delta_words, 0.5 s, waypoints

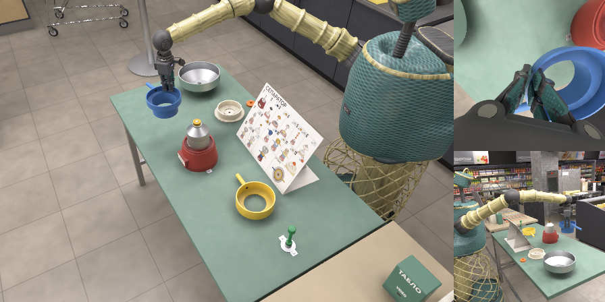R -267 956 1368, 0 100 0, -19 0 -98, 7. Base. Camera 1192, 0 71 70, 100 0 0

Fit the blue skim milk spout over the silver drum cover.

R right 112 up 107 near 110 cw 5 close 7 B500500500
